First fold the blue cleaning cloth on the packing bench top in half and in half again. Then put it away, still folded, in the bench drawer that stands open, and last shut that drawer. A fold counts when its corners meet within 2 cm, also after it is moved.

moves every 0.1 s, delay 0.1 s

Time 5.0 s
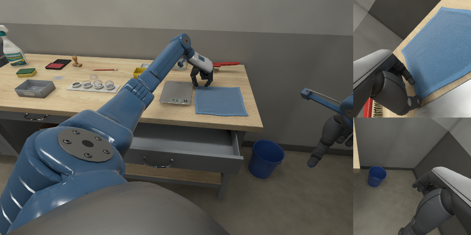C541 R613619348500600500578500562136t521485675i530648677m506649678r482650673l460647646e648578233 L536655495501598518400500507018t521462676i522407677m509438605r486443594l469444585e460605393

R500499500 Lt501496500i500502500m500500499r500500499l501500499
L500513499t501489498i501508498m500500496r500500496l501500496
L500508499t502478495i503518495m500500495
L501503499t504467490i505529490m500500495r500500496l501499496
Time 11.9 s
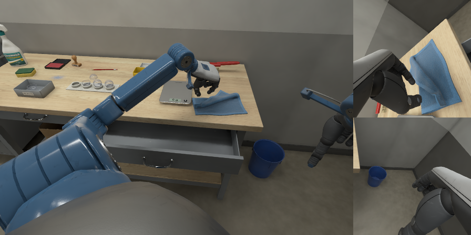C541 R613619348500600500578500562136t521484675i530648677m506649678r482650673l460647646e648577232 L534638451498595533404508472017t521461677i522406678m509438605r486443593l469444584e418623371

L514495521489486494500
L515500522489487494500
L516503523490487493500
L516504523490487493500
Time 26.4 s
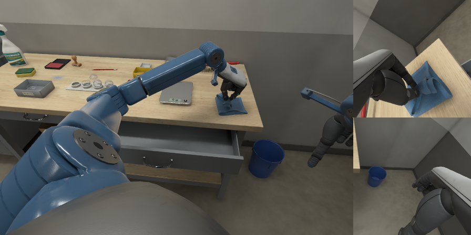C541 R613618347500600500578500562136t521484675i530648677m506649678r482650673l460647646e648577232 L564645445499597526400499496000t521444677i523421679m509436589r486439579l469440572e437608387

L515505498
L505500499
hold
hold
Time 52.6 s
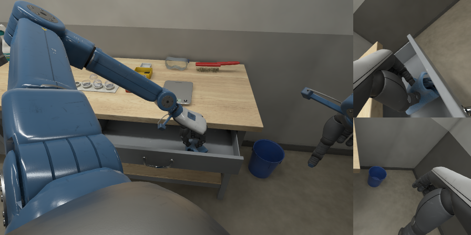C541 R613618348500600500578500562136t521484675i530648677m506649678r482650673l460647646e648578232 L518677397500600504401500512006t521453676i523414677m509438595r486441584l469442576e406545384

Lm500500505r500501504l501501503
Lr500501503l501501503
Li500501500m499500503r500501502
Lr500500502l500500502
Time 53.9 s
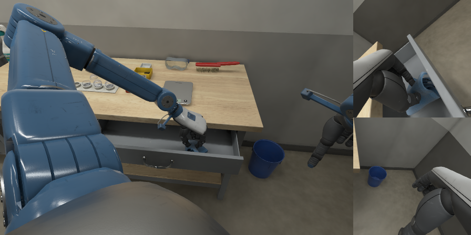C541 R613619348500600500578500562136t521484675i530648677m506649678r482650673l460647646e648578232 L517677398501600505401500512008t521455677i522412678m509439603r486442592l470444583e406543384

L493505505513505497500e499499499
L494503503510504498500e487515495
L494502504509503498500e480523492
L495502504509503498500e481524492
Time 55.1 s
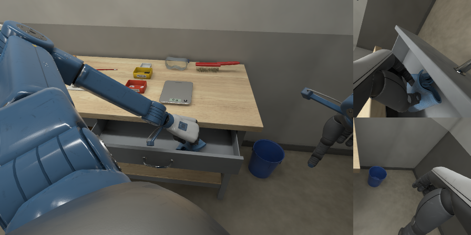C541 R613618348500600500578500562136t521484675i530648677m506649678r482650673l460647646e648578232 L512685407511591540403501525007t522455677i522413678m509439604r486442592l470444583e396556379

L496512499
L497510499
hold
Li499500500r500501501l500500501
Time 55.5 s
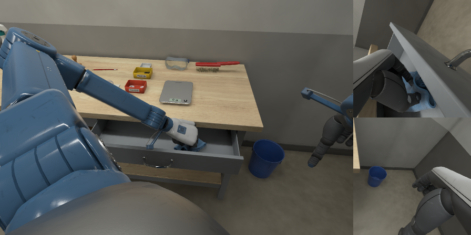C541 R613618348500600500578500562136t521484675i530648677m506649678r482650673l460647646e648578232 L511690408511591541403501525007t521454676i522413678m509439604r486442592l470444583e396560379

Lt500503500i500497500
Lt500506500i500494500m500500501r500500502l500500501
Lt500507500i499493500m500500502l500500501
Lt500507500i499494500r500500501
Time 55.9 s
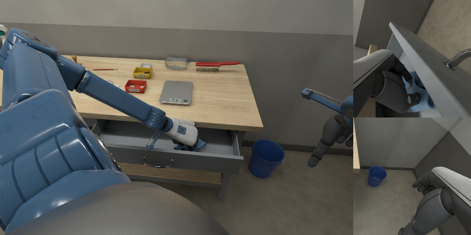C541 R613619348500600500578500562136t521484675i530648677m506649678r482650673l460647646e648578232 L511690408511591541403501525011t521457676i522410678m509438605r486443593l470444584e396560379

Lt501505501i499495501
Lt501505501i499495501
Lt502505501i500494501
Lt502505500i500495500
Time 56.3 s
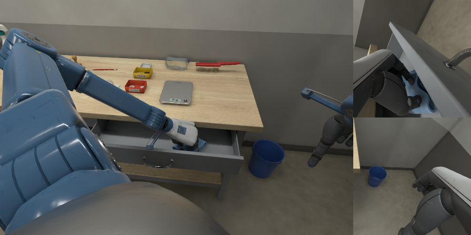C541 R613619348500600500578500562136t521484675i530648677m506649678r482650673l460647646e648578232 L511690408511591541403501525019t520462677i521405678m509438606r486443594l469444584e396560379

Li500496500
Lt502504500i500496500
Lt502504501i500495500
Lt502506501i500493500
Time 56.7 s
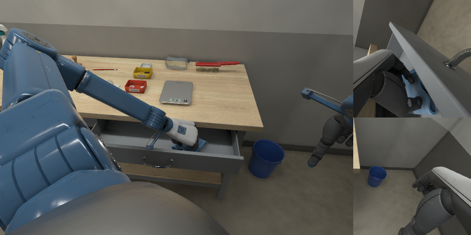C541 R613619348500600500578500562136t521484675i530648677m506649678r482650673l460647646e648578232 L511690408511591541403501525024t521466676i522402678m509438606r486443594l469444584e396560379

Li499494500
Lt501507500i499494500
hold
Lt501506500
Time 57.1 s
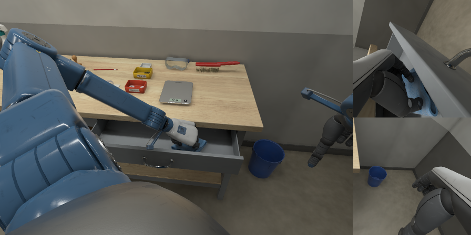C541 R613618348500600500578500562136t521484675i530648677m506649678r482650673l460647646e648578232 L512690408511591541403501525030t522469677i521397678m509438606r486443594l469444584e396560379

Lt501502500i500497500
Lt501493499i501506499m500500498r500500498l501500499
Lt501485498i502514498m500501495r500500496l501499496
L498496497t502477496i503522496r500500496
L498487497m500500495r500500496l501499496
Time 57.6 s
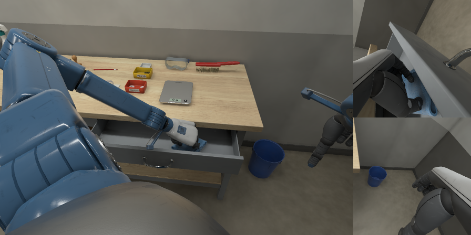C541 R613618348500600500578500562136t521484675i530648677m506649678r482650673l460647646e648578232 L511690408511591541403501525018t522461675i522404676m509439602r486443591l470444582e396559379

L499479497t501491499i501508499m500500495r500500496l501499497
L500475495499500500500t499500501i499500501m500500495r500500496l501499497
L500477494497499500500t499502501i499498501m500500496r500499496l500499497
L501484493494498501500t499502501i499498501m500500496r500499496l500500497
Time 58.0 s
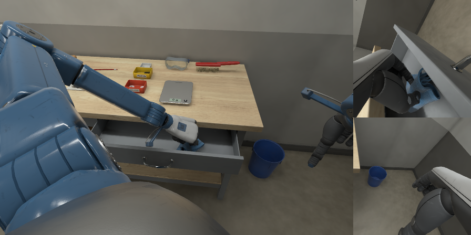C541 R613618348500600500578500562136t521484675i530648677m506649678r482650673l460647646e648578232 L512684407511591540403501525005t523452674i523412676m509439597r486443587l470443578e395554378

L503489493492497502500m500499497l500499497
L504492491491497502500t500502501i499499501m500498498r499498498l500500499e514486508
L505492491491497501500i499499501m500499502r499499501l500500501e515486508
L504493492492497501500m500500504r499500503l500501503e518484509
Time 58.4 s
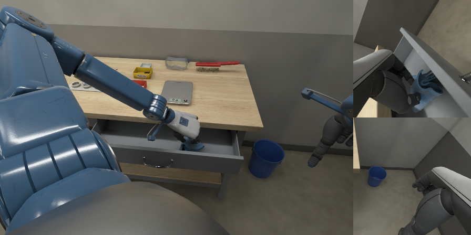C541 R613619348500600500578500562136t521484675i530648677m506649678r482650673l460647646e648578232 L513679405507595532402501521010t522455676i522409677m509438593r486442583l470442575e399547380

L503494493492498501500t500505501i500498501m499501513r500502511l501503509e521482510
L503494492492498501500t500508500i500495500m499500511e520482509
L504494492492498501500t500511500i500492500e525481510
L506494491491496502500t500509500i500492500e512497506
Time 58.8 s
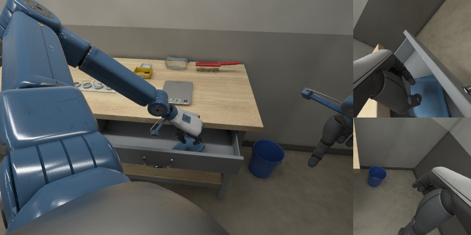C541 R613619348500600500578500562136t521484675i530648677m506649678r482650673l460647646e648578232 L514677402505598521402501518016t522460676i522406678m509439604r486443592l470445583e405540383

L508493488487495503500i499494500e489525499
L508492488487495502500e478540495
L504493492492498501500t500501500
hold
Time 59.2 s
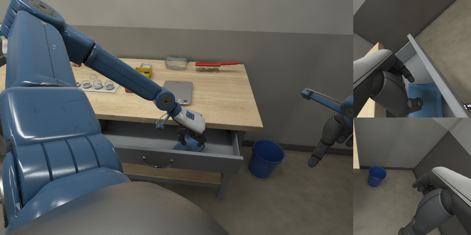C541 R613619348500600500578500562136t521484675i530648677m506649678r482650673l460647646e648578232 L517675398501600506401500512029t522469676i522398678m509438606r486443594l470445584e405542384

hold
hold
hold
L491508499502503500500
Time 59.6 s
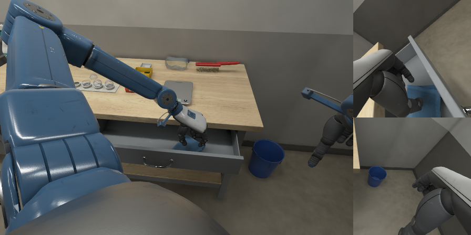C541 R613618348500600500578500562136t521484675i530648677m506649678r482650673l460647646e648578232 L517675397500600503401500512030t521469676i521397678m509438606r486443594l470445584e404544383

L482518499504506500500
L479525499504507501500
L482523499504506501500
L489520499
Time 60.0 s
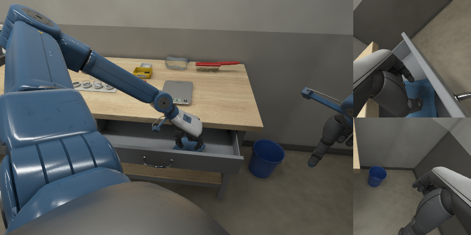C541 R613618348500600500578500562136t521484675i530648677m506649678r482650673l460647646e648578232 L512681398500600507402499518030t521469676i521397678m509438606r486443594l470445584e402548382

L495516499
L498514499
L498513499
L499508498
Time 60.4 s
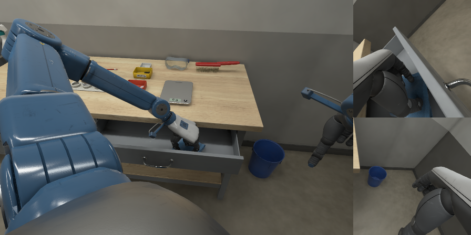C541 R613618348500600500578500562136t521484675i530648677m506649678r482650673l460647646e648578232 L509689398500600509402498521030t521469676i521397678m509438606r486443594l470445584e400556382

L498503499501500500500
L498503503505500500500
L498503507509499499500
L499503508510498499500
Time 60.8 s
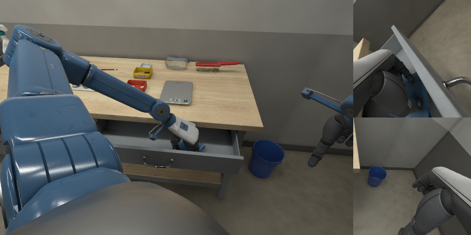C541 R613618348500600500578500562136t521484675i530648677m506649678r482650673l460647646e648578233 L510690399500599511402498521030t522469676i521398678m509438606r486443594l470445584e399558382

L498503507510498499500t499501501
L499503506509498499500
L498503505509499499500
L499503505508499499500t500501500
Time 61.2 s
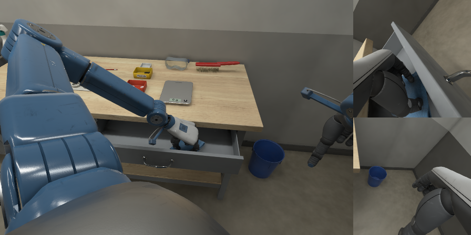C541 R613618348500600500578500562136t521484675i530648677m506649678r482650673l460647646e648578233 L510690403503597525402498518030t521469677i521398678m509438606r486443594l470445584e399556382

L499503505509498499500i500499501
L499503506509498499500
L499503506510498499500
L499500505509498500500
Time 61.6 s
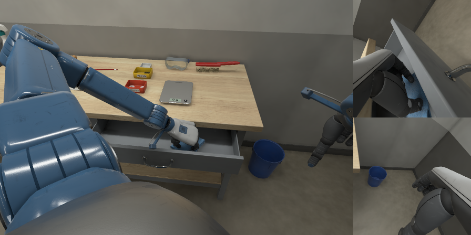C541 R613618348500600500578500562136t521484675i530648677m506649678r482650673l460647646e648578233 L510690406505593536401498516030t521470677i521398678m509438605r486443594l470445584e397559380

L498492502
L498484500t501501500
L499479497499500500500
L499479495497500500500t501500500
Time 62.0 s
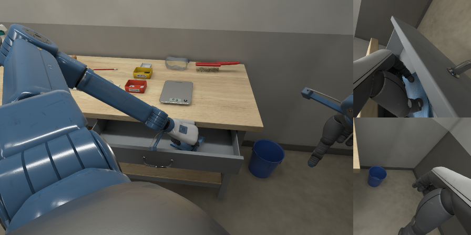C541 R613618348500600500578500562136t521484675i530648677m506649678r482650673l460647646e648578232 L510688408504591542401497515031t521470677i521397679m509438605r486443594l470445584e397557380

L500482493493499500500t500499500
L501485492490499501500
L502488492489499501500
L502490492489499501500
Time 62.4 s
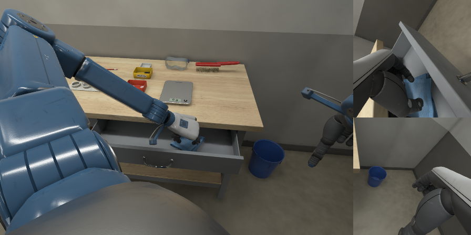C541 R613618348500600500578500562136t521484675i530648677m506649678r482650673l460647646e648578232 L511681406503594534401498514031t522470677i522397679m509438605r486443594l470445584e399547381

L503490492488499500500
L504489492487499500500
L504489491486498500500
L504491490488499501500e555463512
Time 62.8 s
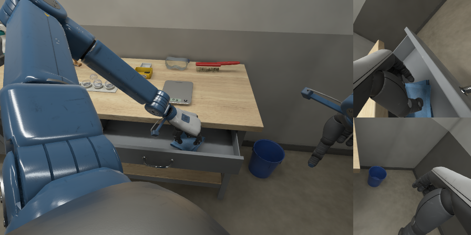C541 R613618348500600500578500562136t521484675i530648677m506649678r482650673l460647646e648578232 L512678402502598518401500513030t522469677i522397679m509438605r486443594l470445584e412532385

L502494494e533481507
L499497497498500500500
hold
hold
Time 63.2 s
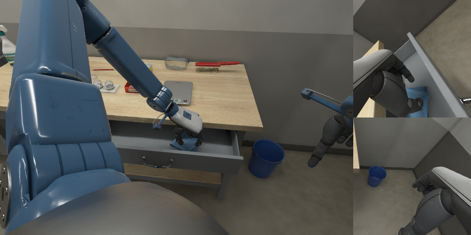C541 R613619348500600500578500562136t521484675i530648677m506649678r482650673l460647646e647578232 L513676399501600507401500512030t522469677i522397679m509438605r486443594l470445584e424522388

L500499499
Lt500498500i500504500
L501503498500501500500t500494500i500508500
L501506497500502499500t500491500i500511499
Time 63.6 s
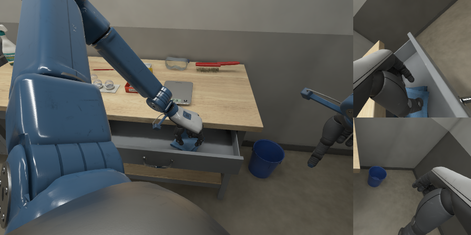C541 R613619348500600500578500562136t521484675i530648677m506649678r482650673l460647646e648578232 L513676399501600507401500511030t522469677i522397679m509438605r486443594l470445584e424523388

L502509496499502498500t500489500i500511499
L502509496499502498500t500489500
L503509496499502498500t500496500i500505500
L502509495500502498500t500496500i500504500
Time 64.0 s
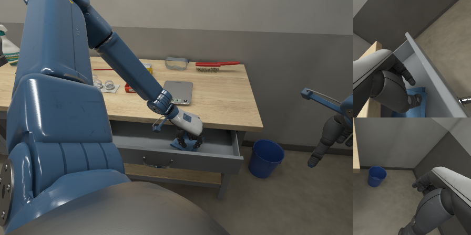C541 R613619348500600500578500562136t521484675i530648677m506649678r482650673l460647646e648578232 L514680398503600506401502514010t522456677i522410678m509438605r486443594l470445584e426527390

L503509496500502498500t500497499i500504499
L502508496500502498500t501486496i502513496m500500496r500499497l500499498
L503508496499503498500t500499500i499500500m501500500r500499500l500500501
L502508496499502498500t500494498i501506498m500500498r500500499l500500499
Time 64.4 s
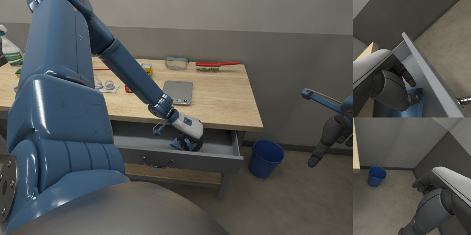C541 R613619348500600500578500562136t521484675i530648677m506649678r482650673l460647646e648578232 L515684397505600505402505517002t522450676i523417677m509438605r486443593l470445584e425531391

L502505497t501489496i502511496m500500496r500500496l501499497
L500501498500500499500t499502501i499497501m499500501r500500501l501500500
Lt500499500i500499501m500500501r500500499l501500500
Lt499509503i498491503m500500503r500500503l500500503
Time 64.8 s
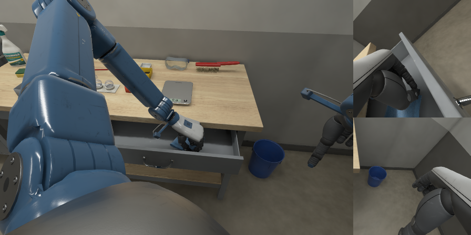C541 R613619348500600500578500562136t521484675i530648677m506649678r482650673l460647646e648578232 L516687396507600504402506519000t522443674i524424675m509438601r486443590l470444582e426534391

Lm500500502r500500502l500500502
hold
hold
Lt500501500
